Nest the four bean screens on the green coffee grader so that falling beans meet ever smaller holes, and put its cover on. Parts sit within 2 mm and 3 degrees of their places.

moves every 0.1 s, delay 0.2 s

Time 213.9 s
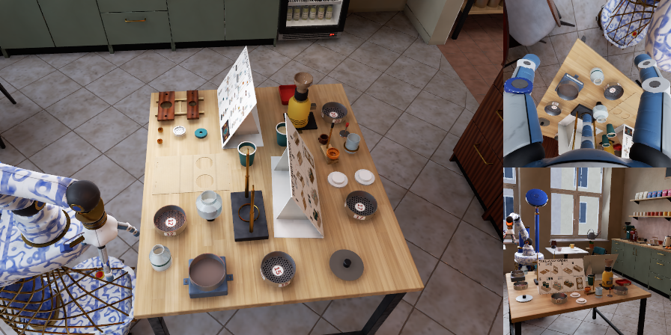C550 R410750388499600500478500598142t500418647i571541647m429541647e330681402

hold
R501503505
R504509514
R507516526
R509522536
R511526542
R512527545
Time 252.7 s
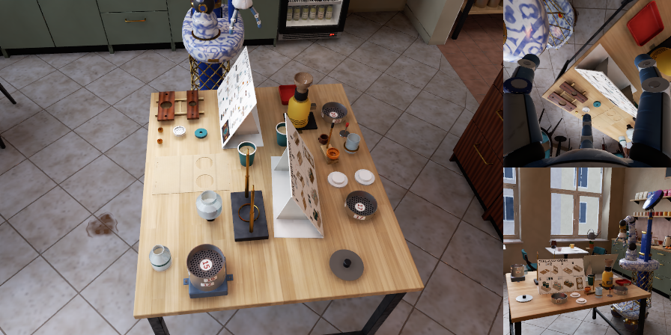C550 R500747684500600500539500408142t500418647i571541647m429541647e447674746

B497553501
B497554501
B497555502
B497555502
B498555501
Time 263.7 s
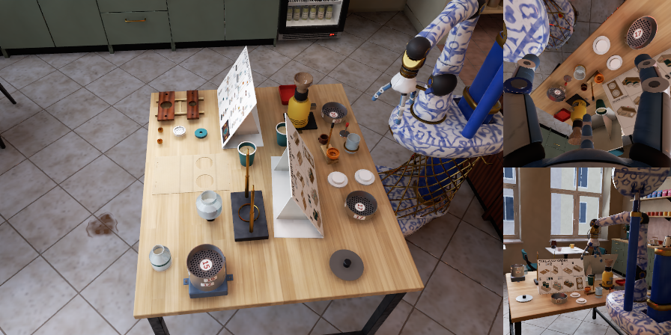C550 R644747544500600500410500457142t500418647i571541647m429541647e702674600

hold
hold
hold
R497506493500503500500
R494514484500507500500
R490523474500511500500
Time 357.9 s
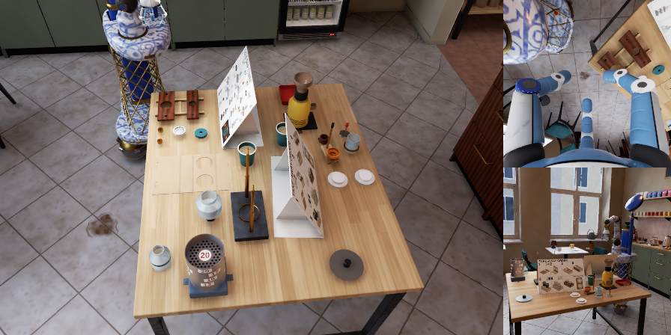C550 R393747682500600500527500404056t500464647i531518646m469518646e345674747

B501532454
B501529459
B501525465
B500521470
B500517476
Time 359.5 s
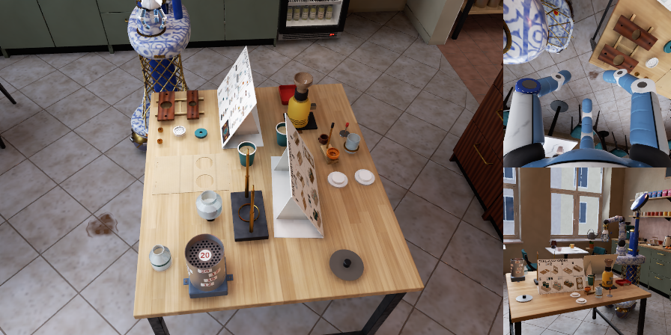C550 R395747679500600500503500400056t500464647i531518646m469518646e364674753

B501510500
B501513499
B501516499
B500519500
B501521500
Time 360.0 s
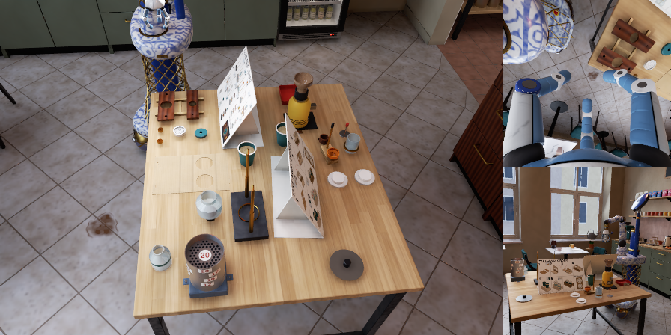C550 R400747679500600500502500400056t500464647i531518646m469518646e369674754

B501524500
B501527499
B501530499
B502532500
B502534500
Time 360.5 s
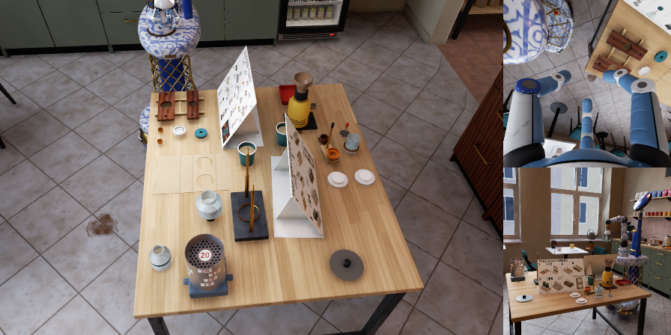C550 R412747680500600500502500400056t500464647i531518646m469518646e382674755

B502537499
B501539499
B501541499
B502543499
B502546499
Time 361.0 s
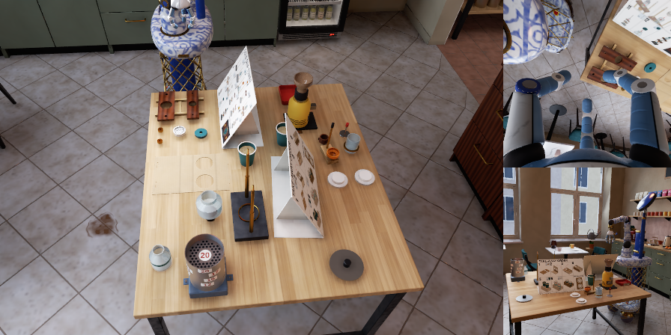C550 R431747682500600500502500400056t500464647i531518646m469518646e402674757

B502547500
B502549500
B503550499
B503552499
B502554499
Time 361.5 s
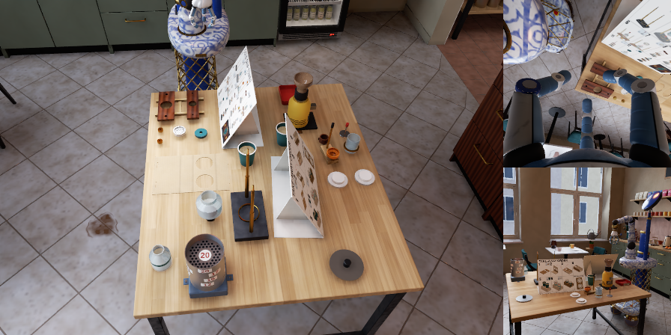C550 R455747684500600500502500400056t500464647i531518646m469518646e427674759

B502555499
B502556499
B503556499
B503557499
B503558499
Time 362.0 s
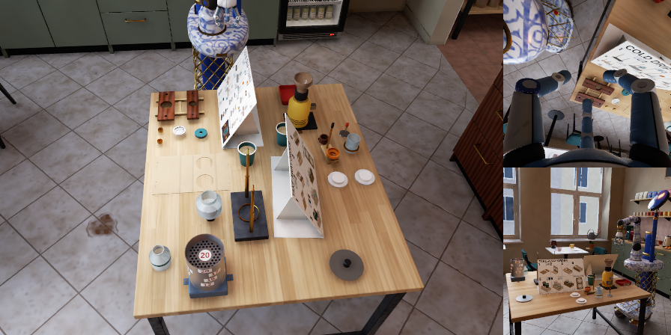C550 R484747686500600500501500400056t500464647i531518646m469518646e456674761

B502559499
B502560499
B503560499
B503560499
B503559499
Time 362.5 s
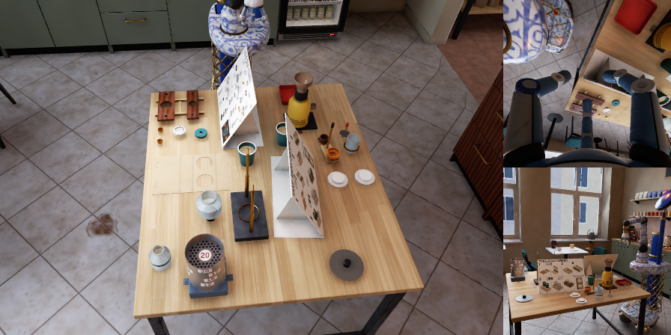C550 R514747689500600500501500400056t500464647i531518646m469518646e487674764

B502559499
B502559499
B503559499
B503558499
B503557499
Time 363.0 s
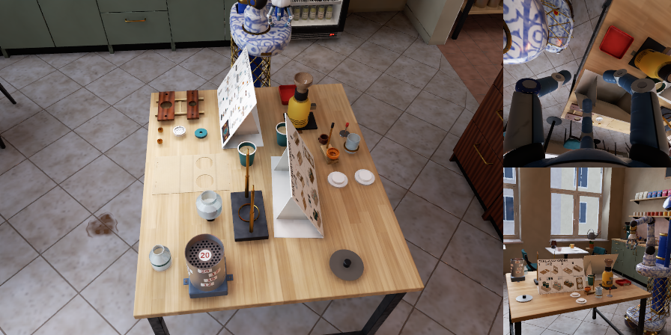C550 R545747691500600500501500400056t500464647i531518646m469518646e518674766

B502557499
B502556499
B502554499
B503552499
B503551499
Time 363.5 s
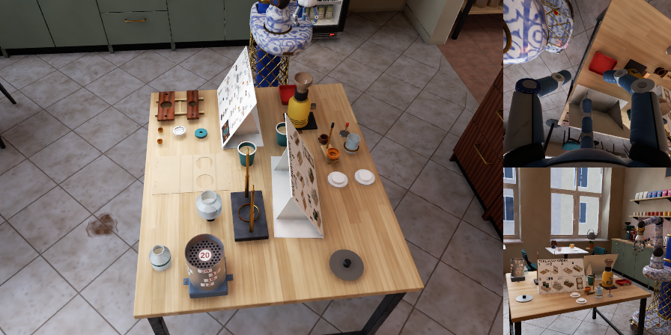C550 R575747693500600500500500400056t500464647i531518646m469518646e547674769

B502550499
B502549499
B502547499
B502545499
B502542500
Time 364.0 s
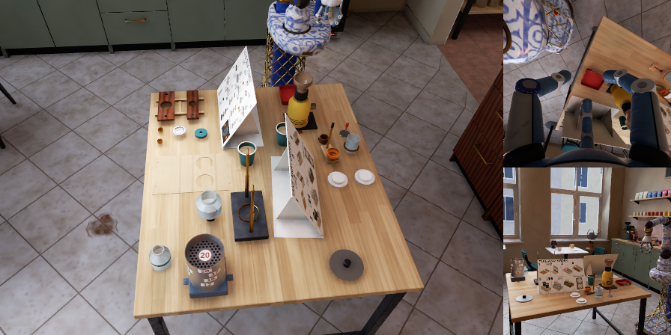C550 R601747695500600500500500400056t500464647i531518646m469518646e573674770

B502540500
B501538499
B501536499
B501534500
B502531500
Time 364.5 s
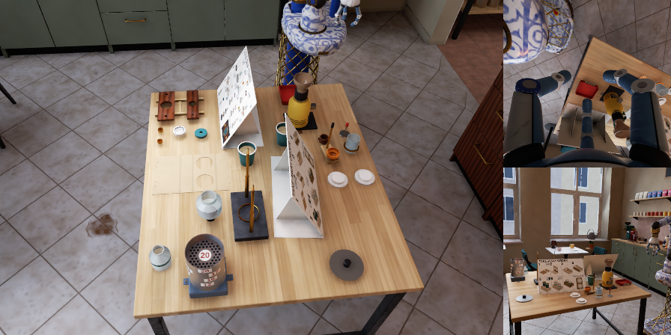C550 R622747696500600500500500400056t500464647i531518646m469518646e594674772

B502528499
B501526499
B501523499
B501520500
B501518500
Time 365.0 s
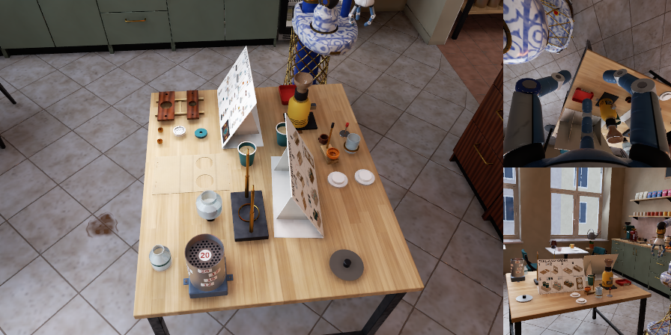C550 R637747697500600500499500400056t500464647i531518646m469518646e609674773

B500515500
B500512500
B500509500
B501506500
hold
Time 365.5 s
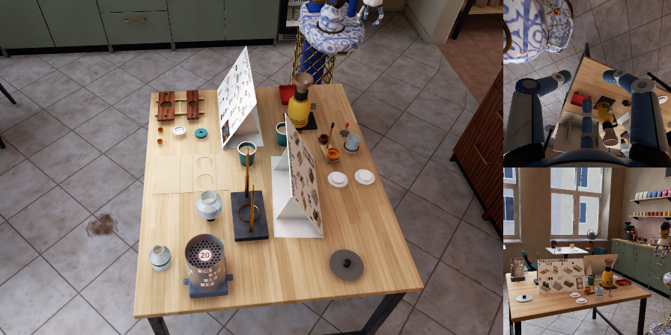C550 R645747698500600500499500400056t500464647i531518646m469518646e616674773

B500502498
B500504494
B500508488
B500513482
B500517475
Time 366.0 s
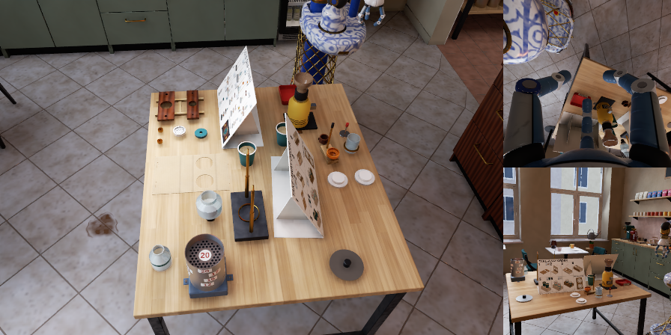C550 R646747698500600500498500400056t500464647i531518646m469518646e618674773

B501521470
B501525464
B501528458
B501532453
B502536448
